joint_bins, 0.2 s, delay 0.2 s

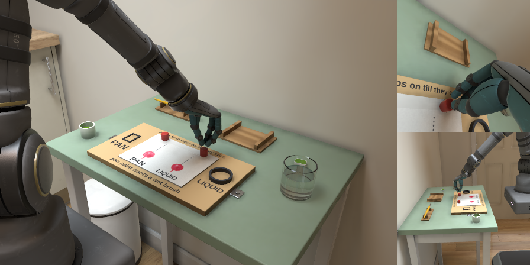R joints -45 17 -39 123 -43 21 81, 485 0 856, 0 0 -100, 83 -56 0, 0, tips 12 34 105, 20 45 106, 5 45 106. Torso joints 479. Base. Camera -77 -404 1248, 71 53 -47, 60 -80 1

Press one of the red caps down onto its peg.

126 134 126 129 126 122 134 0 128 133 127 127 125 128 128 125 127 128 128 128 128
